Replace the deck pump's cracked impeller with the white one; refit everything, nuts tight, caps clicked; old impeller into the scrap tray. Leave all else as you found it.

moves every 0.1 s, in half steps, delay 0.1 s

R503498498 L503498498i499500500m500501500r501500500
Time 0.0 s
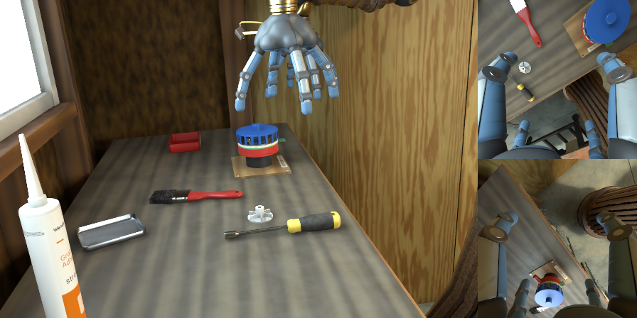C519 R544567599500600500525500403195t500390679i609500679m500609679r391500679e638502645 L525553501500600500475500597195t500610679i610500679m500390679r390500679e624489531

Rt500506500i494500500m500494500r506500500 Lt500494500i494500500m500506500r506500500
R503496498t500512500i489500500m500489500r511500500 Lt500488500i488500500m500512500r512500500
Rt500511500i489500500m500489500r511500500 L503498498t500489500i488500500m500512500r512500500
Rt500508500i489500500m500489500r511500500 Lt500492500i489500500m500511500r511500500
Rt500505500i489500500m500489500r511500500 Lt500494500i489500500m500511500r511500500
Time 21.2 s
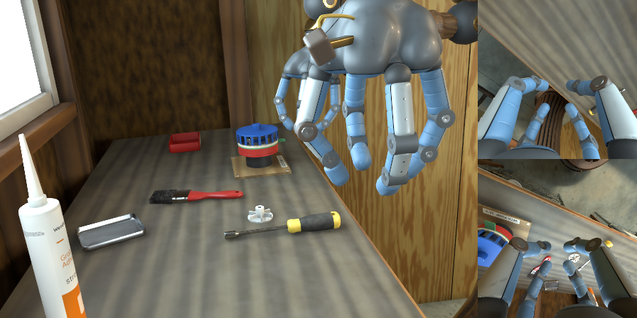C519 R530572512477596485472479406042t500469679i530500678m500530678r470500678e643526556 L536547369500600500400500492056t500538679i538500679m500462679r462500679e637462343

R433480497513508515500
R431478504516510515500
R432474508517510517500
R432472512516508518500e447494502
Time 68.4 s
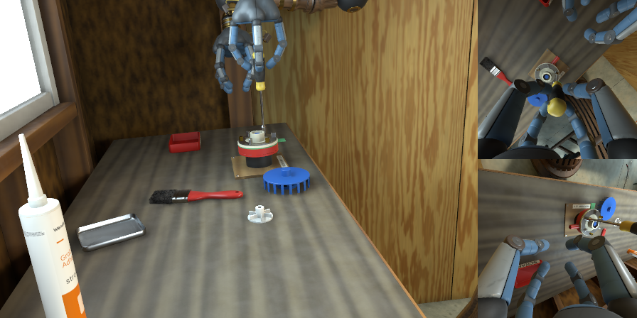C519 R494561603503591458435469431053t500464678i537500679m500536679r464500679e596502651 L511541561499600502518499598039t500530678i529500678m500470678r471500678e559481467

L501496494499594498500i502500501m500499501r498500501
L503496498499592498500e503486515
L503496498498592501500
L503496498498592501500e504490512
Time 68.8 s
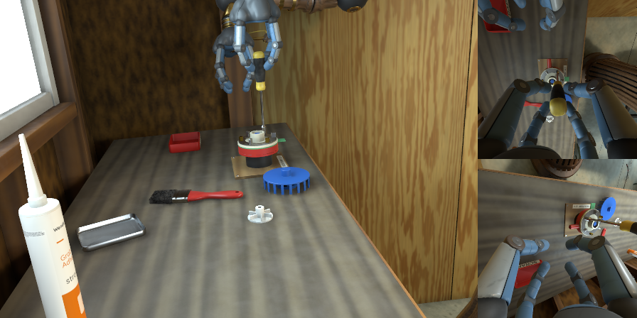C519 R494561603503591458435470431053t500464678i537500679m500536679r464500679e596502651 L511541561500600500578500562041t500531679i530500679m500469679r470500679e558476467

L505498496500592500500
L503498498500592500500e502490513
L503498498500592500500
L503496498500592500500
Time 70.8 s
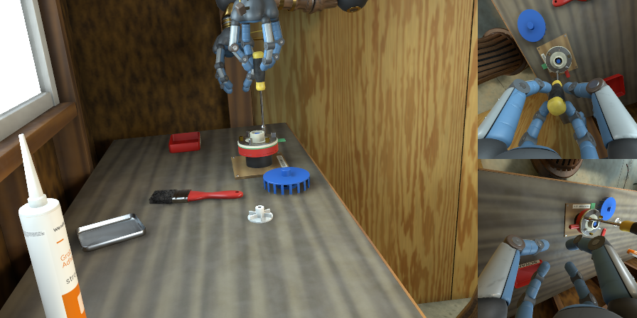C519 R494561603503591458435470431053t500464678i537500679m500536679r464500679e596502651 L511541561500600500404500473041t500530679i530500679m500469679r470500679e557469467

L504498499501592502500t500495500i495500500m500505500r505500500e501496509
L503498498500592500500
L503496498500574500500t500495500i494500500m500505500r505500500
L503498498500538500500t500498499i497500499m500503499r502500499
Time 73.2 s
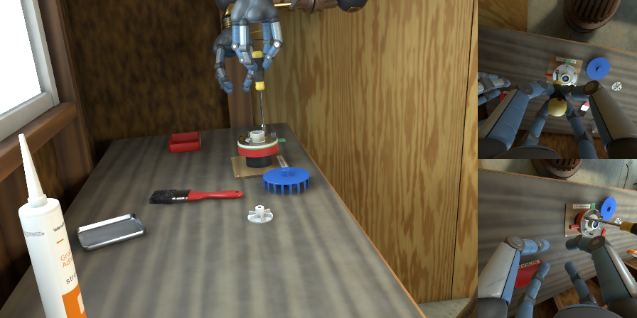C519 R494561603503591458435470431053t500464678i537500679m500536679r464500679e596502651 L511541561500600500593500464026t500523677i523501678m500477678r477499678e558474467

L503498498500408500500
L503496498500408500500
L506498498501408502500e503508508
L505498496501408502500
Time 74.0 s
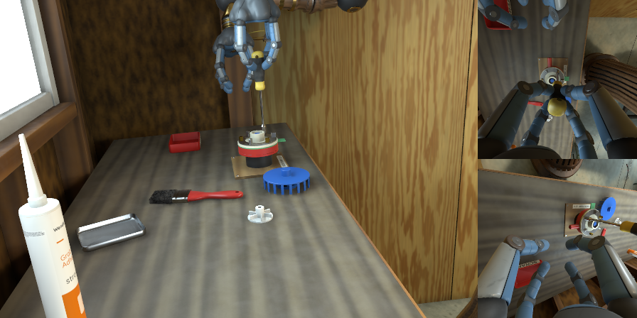C519 R494561603503591458435470431053t500464678i537500679m500536679r464500679e596502651 L511541561501600500549500587026t500523677i523501678m500477678r477499678e558477467

L503498498501408502500t500495498i492499497m500507497r508501497e508528514
L505498496500408500500t500501500i501500500m500499500r499500500
L505498496500430500500t500501500m500499500
L503498498500466503500t500502500i501500500m500499500r499500500
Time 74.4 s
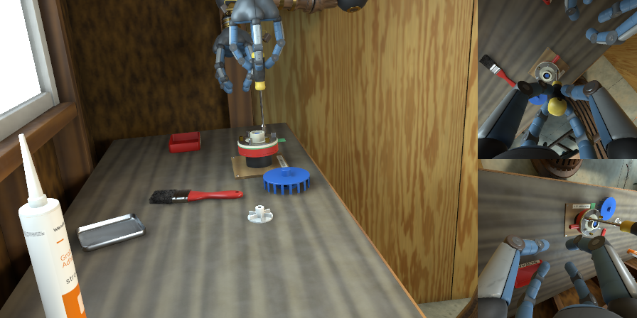C519 R494561603503591458435470431053t500464678i537500679m500536679r464500679e596502651 L511541561501600500487500599030t500524678i525501678m500475678r475499678e559482468

Lt500502499i502500499m500498499r498500499
L503498498500500500500t500503499i503500499m500497499r497500499
Lt500502500m500497500
Lt500502501i503499501r498501501
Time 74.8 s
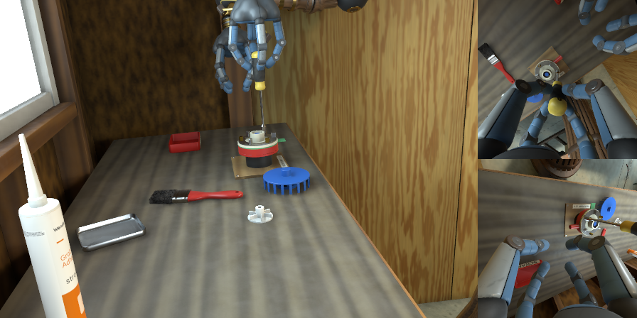C519 R494561603503591458435470431053t500464678i537500679m500536679r464500679e596502651 L511541561500600500483500599034t500527677i527501677m500473677r473499677e559482468

L504498499500502500500t500502501m500498501r498501501
L504498499500530500500t500502501i502499501m500498501r498501501e498470507
L505498496500566500500t500502501m500498501e494458502
L502496496501586502500e495468504
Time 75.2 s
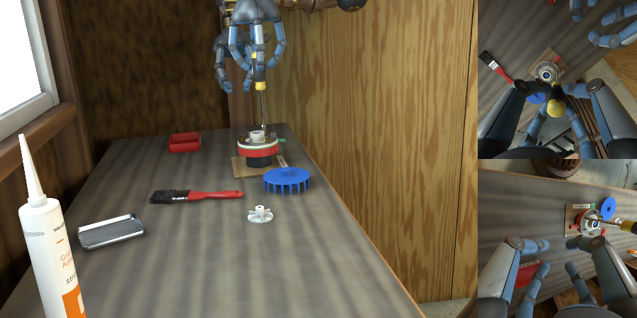C519 R494561603503591458435469431053t500464678i537500679m500536679r464500679e596502651 L511541561500600500508500600039t500529679i530500679m500470678r470500678e558477467

L503496498500592500500t500501500
L503496498500592500500
L503498498502592499500i501500500e501490509
L503498498502592499500
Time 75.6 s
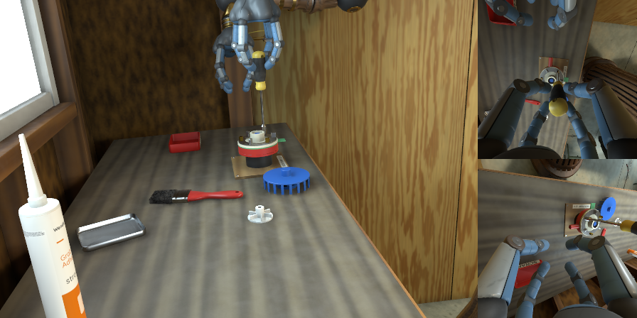C519 R494561603503591458435470431053t500464678i537500679m500536679r464500679e596502651 L511541561500600500571500571041t500530679i530500679m500470679r470500678e558475467

L503496498500592500500
L506498498500592500500e504496512
L503498498500592500500
L503498498500592500500e504494512
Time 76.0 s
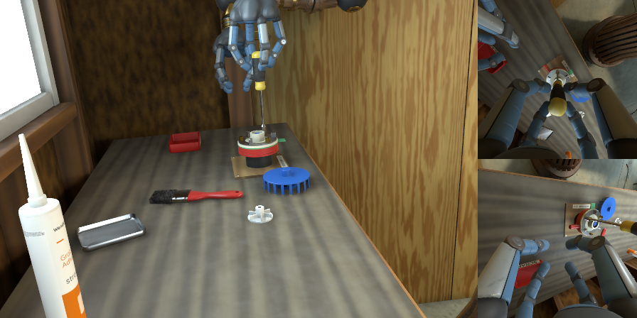C519 R494561603503591458435469431053t500464678i537500679m500536679r464500679e596502651 L511541561500600500600500508041t500530679i531500679m500470679r470500678e558473467

L503500498500592500500
L503498498500592500500e504492512
L505498496500592500500
L503496498500592500500
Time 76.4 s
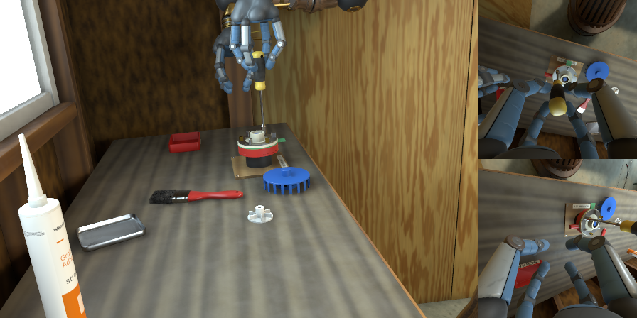C519 R494561603503591458435469431053t500464678i537500679m500536679r464500679e596502651 L511541561501600500581499441041t500530679i531500679m500470679r470500678e558472467

L503498498500592500500e504496512
L503498498500592500500
L503496498501592502500e501494509
L504498499501592502500
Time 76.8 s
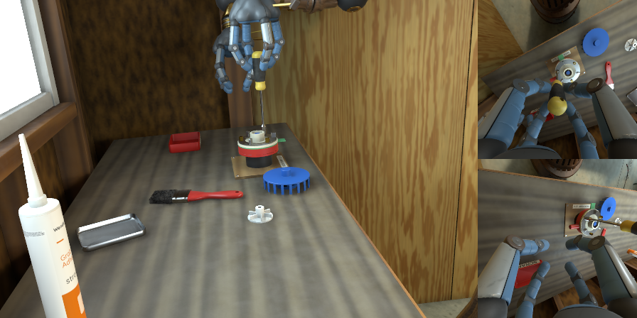C519 R494561603503591458435470431053t500464678i537500679m500536679r464500679e596502651 L511541561500600500523500403041t500530679i531500679m500470679r470500678e558471467

L503498498500592500500
L505498496500592500500e502496513
L503498498500592500500
L503498498500592500500e502494516
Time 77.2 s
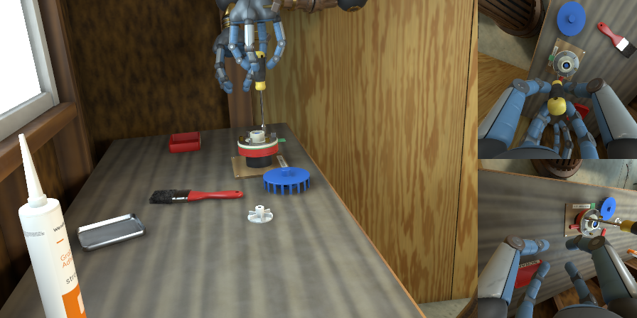C519 R494561603503591458435470431053t500464678i537500679m500536679r464500679e596502651 L511541561500600500462500407041t500530679i531500679m500470679r470500678e558470467

L506498498500592500500
L503496498501592502500
L503496498501592502500e501492512
L505498496500592500500
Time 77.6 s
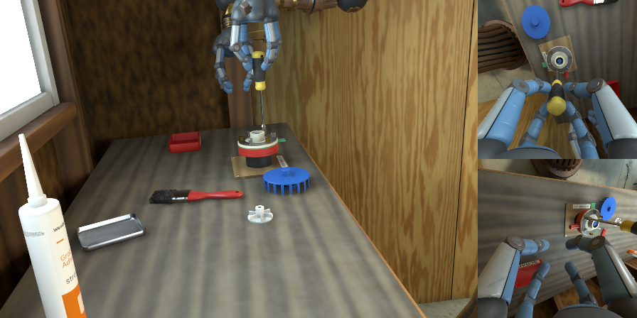C519 R494561603503591458435470431053t500464678i537500679m500536679r464500679e596503651 L511541561500600500411500454041t500530679i531500679m500470679r470500678e557470466

L503496498500592500500t500497500i497500500m500503500r502500500
L503500498500592500500t500496500i496500500m500505500r504500500
L503498498501590502500t500496500i496500500e501498509
L503498498501560502500t500495500i495500500m500505500r504500500
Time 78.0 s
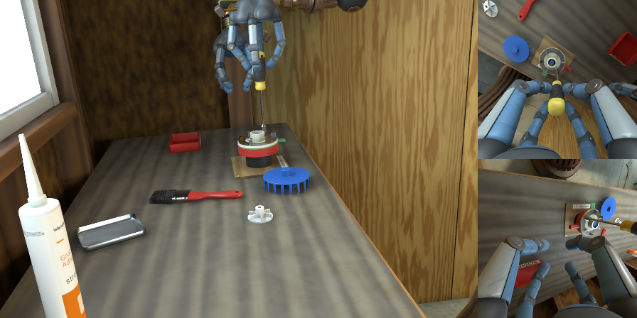C519 R494561603503591458435470431053t500464678i537500679m500536679r464500679e596502651 L511541561500600500405500531033t500527679i528500679m500474679r473500679e557469466

Li495500500r504500500
L505498496500472500500t500496498i494500497m500507497r506500497
L505498496500430500500t500491495i486500493m500515492r514500493e504502512
L504498499500410500500t500486491i478500487m500523486r522500487
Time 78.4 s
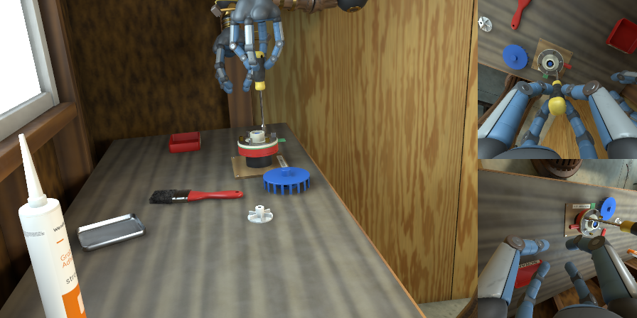C519 R494561603503591458435469431053t500464678i537500679m500536679r464500679e596502651 L511541561500600500401500516028t500524678i524500678m500476678r476500678e557469466

L502498499500406500500t500486492m500522487r521500488
L503498498500404500500m500521488e503504515
L505496496500404500500r520499489
L503496498500404500500i480501489
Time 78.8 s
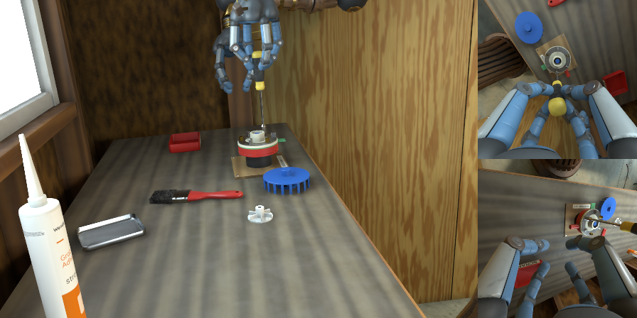C519 R494562603503591458435470431053t500464678i537500679m500536679r464500679e596503651 L511541561500600500416500446026t500523677i524500678m500477678r476501677e557470466

L503496498500404500500e503500515
L503498498500404500500
L503496498500404500500
L504496499500404500500e505504514
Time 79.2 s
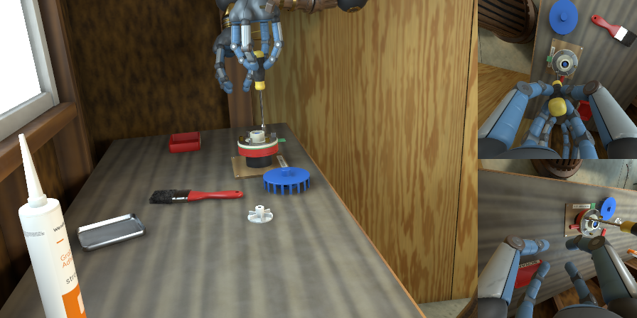C519 R494561603503591458435470431053t500464678i537500679m500536679r464500679e596503651 L511541561500600500465500406026t500523677i524500678m500477678r476501677e557470467

L503498498500406500500
L503498498500406500500
L505498496500404500500e504506509
L505498496500404500500
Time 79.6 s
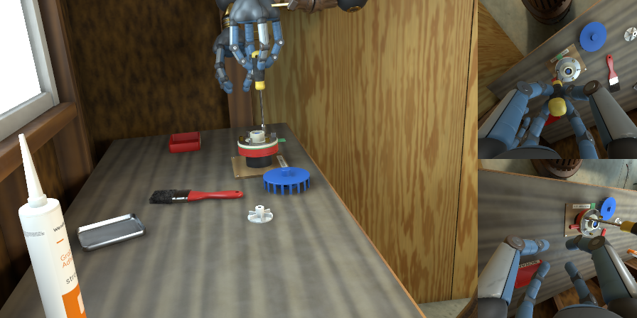C519 R494561603503591458435469431053t500464678i537500679m500536679r464500679e596502651 L511541561501600499545499411026t500523677i524500678m500477678r477501677e558471467

L503498498501404502500e501500512
L503498498501406502500
L503496498500408500500
L503496498500408500500
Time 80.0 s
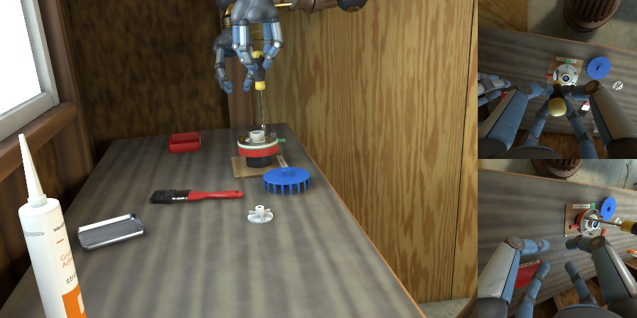C519 R494561603503591458435470431053t500464678i537500679m500536679r464500679e596502651 L511541561500600500593499463026t500523677i524500678m500477678r476501677e558473467

L503496498500408500500e504504512
L503498498500410500500i480502489r520498489
L503496498501410502500e503506510
L505496496501408502500
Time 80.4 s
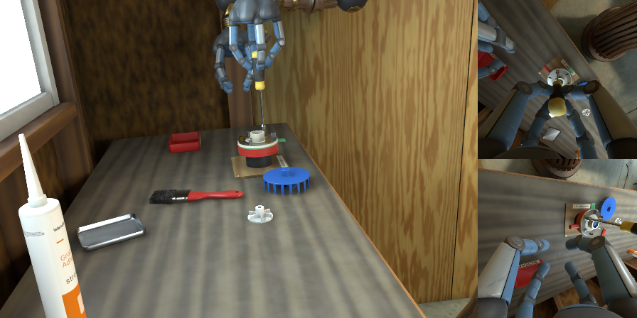C519 R494561603503591458435470431053t500464678i537500679m500536679r464500679e596502651 L511541561500600500595500531026t500523677i524500678m500477678r477500677e558474467

L505498496500408500500e504506509
L504498499500408500500
L503498498500406500500e504504512
L503498498500406500500t500490495i483502491m500517491r516498491
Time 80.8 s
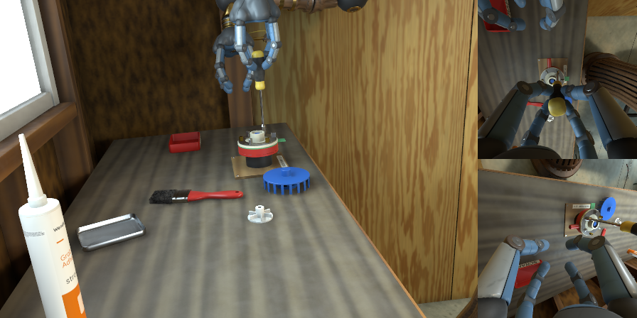C519 R494561603503591458435470431053t500464678i537500679m500536679r464500679e596502651 L511541561501600500551499586026t500523677i524500678m500477678r477500677e558475467

L503496498501404502500t500496498i493501497m500507497r506499497
L506498498500406503500t500501500i501500500m500499500r499500500
L505498496498434501500i501500500m500499500r499500500
L503498498500472500500t500501500i501500500m500498500r498500500
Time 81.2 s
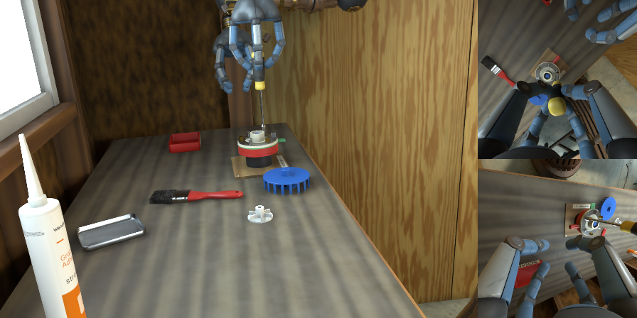C519 R494561603503591458435470431053t500464678i537500679m500536679r464500679e596502651 L511541561500600500490500599030t500525678i526500678m500475678r475500678e559478467

Lt500502500i502500500m500498500r498500500
Lt500503500i503500500m500497500r497500500
Lr498500500
Lt500502500i502500500m500497500r498500500
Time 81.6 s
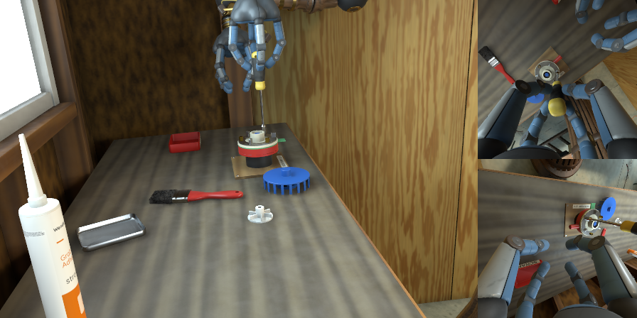C519 R494561603503591458435470431053t500464678i537500679m500536679r464500679e596502651 L511541561500600500487500599034t500527678i528500678m500473678r472500678e559478467

L503498498500526500500t500502500i502500500m500497500e501488509
L503498498500564500500t500502501r498500501
L503496498500586500500t500502501e501486509
L506498498500592500500m500499501
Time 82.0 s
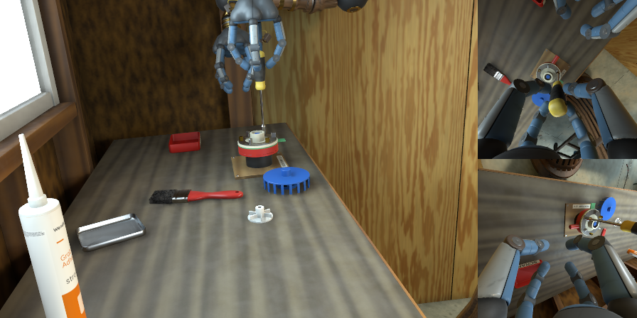C519 R494561603503591458435470431053t500464678i537500679m500536679r464500679e596502651 L511541561500600500527500596040t500530679i530500678m500470678r470500678e558476467

L505498496500592500500e501490512
L503498498502592499500
L502496499500592500500
L504498499500592500500e504492512
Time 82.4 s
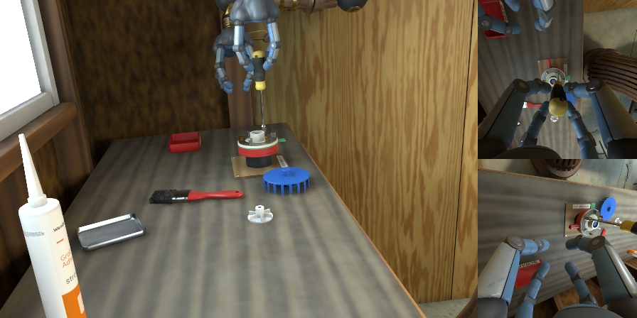C519 R494561603503591458435470431053t500464678i537500679m500536679r464500679e596502651 L511541561500600500583500555041t500530679i530500678m500469679r470500679e558475467

L504498499500592500500r499500500
L503496498500592500500
L505498496500592500500i501500501e503494510
L505498496500592500500
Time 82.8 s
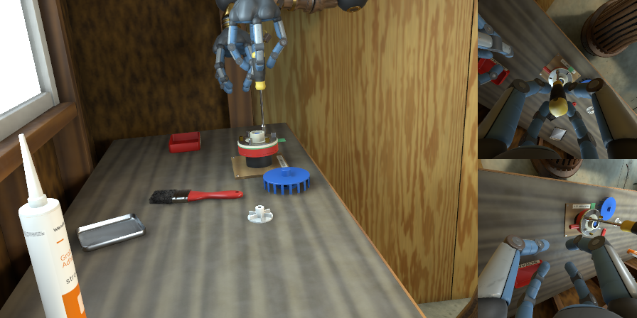C519 R494561603503591458435469431053t500464678i537500679m500536679r464500679e596502651 L511541561500600500599500488041t500530679i530500678m500469679r469500679e558473467

L503498498500594500500e502490513
L503498498500594500500
L503496498500592500500
L503498498500592500500e504498512
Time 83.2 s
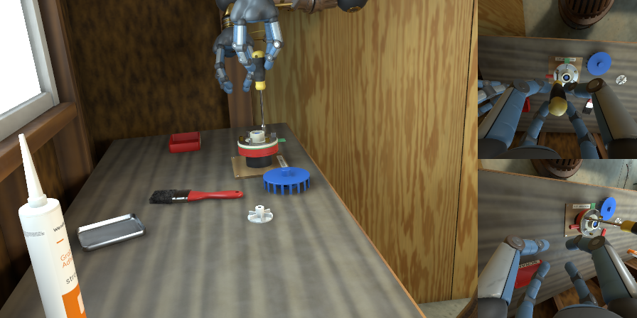C519 R494561603503591458435470431053t500464678i537500679m500536679r464500679e596503651 L511541561500600500567500426041t500530679i531500679m500469679r469500679e558472467

L503498498500592500500
L503496498500592500500e504494512
L504498499500592500500
L503498498500592500500e504496512
